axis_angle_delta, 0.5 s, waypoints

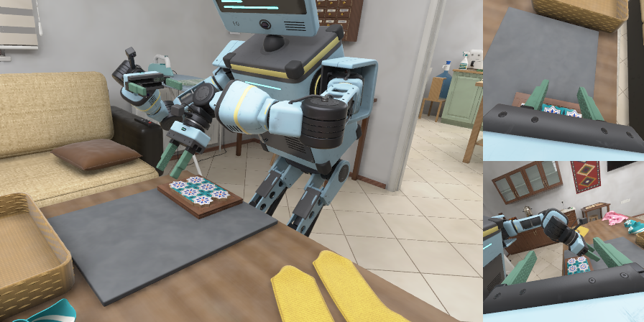R 506 -79 283, -8 99 -7, 100 7 -6, 110. L 589 107 111, 61 3 -79, 4 -100 0, 56. Base. Camera 975 820 442, -62 -70 -35, -76 65 6

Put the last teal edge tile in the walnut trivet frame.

right position: 0.0 0.0 0.0
left position: 6.6 -4.7 5.8; rotation: -0.02 1.00 0.02 2.6; gripper: 8.0
